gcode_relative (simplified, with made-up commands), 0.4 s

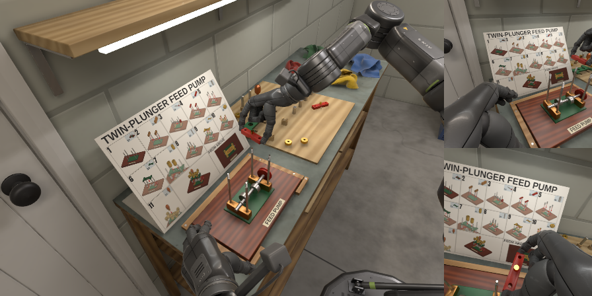R 531 -173 185, 23 36 -90, 85 -53 0, 43, tips 15 7 125, 15 87 125, 7 45 62, -10 42 56, -22 42 51. L 519 138 152, -13 -60 -79, -89 43 -18, 96, tips 15 12 123, 21 -106 124, 4 -106 125, -13 -107 122, -28 -104 102. Base. Camera 426 362 610, 26 -71 -65, -96 -28 -8

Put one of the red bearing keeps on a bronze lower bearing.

T1 G91 G1 X5.5 Y95.6 Z11.4 A-0.2 B0.2 C8.2 S28.3
T2 G91 G1 X-0.1 Y0.4 Z0.0
